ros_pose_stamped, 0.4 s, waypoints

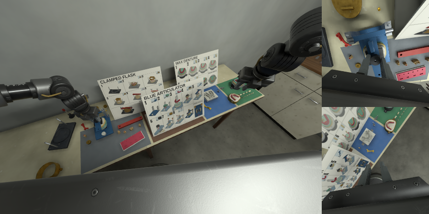R 464 -435 342, 32 -14 -94, -40 -91 0, 26. L 475 376 114, 0 0 -100, -8 -100 0, 29. Base. Camera 121 -7 724, 56 -5 -83, -9 -100 0
right_pose: {position: {x: 0.4638, y: -0.4348, z: 0.3419}, orientation: {x: 0.963, y: -0.203, z: 0.173, w: 0.034}}
right_gripper: {position: 0.0263}
left_pose: {position: {x: 0.4753, y: 0.3760, z: 0.1138}, orientation: {x: 0.999, y: -0.039, z: 0.001, w: 0.001}}
left_gripper: {position: 0.0290}
base: {forward: 0.0000, left: 0.0000, turn_left: 0.000}

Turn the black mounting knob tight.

right_pose: {position: {x: 0.4642, y: -0.4345, z: 0.3420}, orientation: {x: 0.963, y: -0.203, z: 0.173, w: 0.034}}
left_pose: {position: {x: 0.4750, y: 0.3764, z: 0.1119}, orientation: {x: 0.966, y: -0.260, z: 0.000, w: 0.003}}
left_gripper: {position: 0.0440}
base: {forward: 0.0001, left: 0.0000, turn_left: 0.000}
